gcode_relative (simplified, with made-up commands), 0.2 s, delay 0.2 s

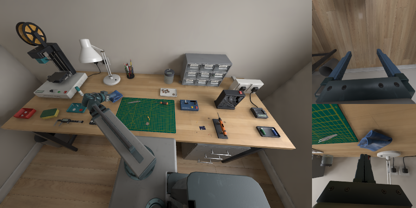R 342 -628 84, -17 -78 -60, 97 -24 4, 0. L 794 170 -10, 0 0 -100, 0 100 0, 80. Camera -33 -76 684, 4 -63 -78, -100 -7 0

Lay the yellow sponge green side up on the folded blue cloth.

T1 G91 G1 X48.4 Y19.1 Z3.2 A-0.8 B2.4 C12.0 S61.8
T2 G91 G1 X0.0 Y-0.1 Z0.0
